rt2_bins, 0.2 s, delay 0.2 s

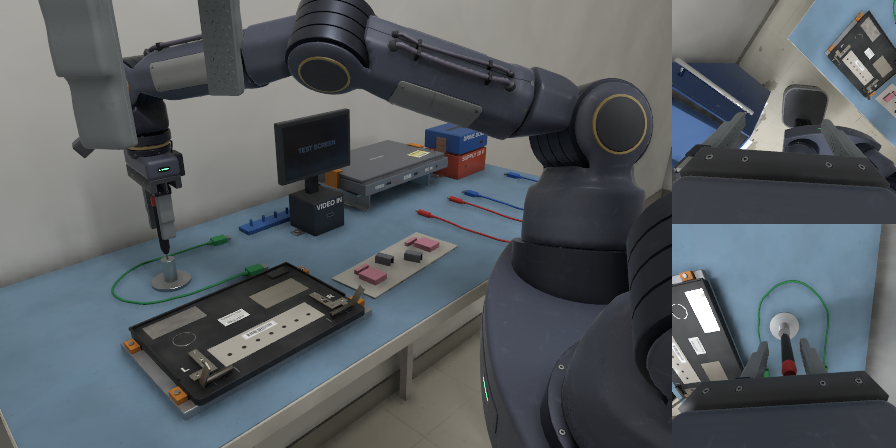R 669 -182 104, 0 0 -100, 75 -66 0, 45. L 366 256 391, 0 0 -100, 0 -100 0, 110. Base. Camera 230 501 435, 20 -89 -40, -98 -21 -2

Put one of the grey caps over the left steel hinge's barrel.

0 123 126 156 128 128 124 189 128 128 128 128 128 128 0 128 128 128
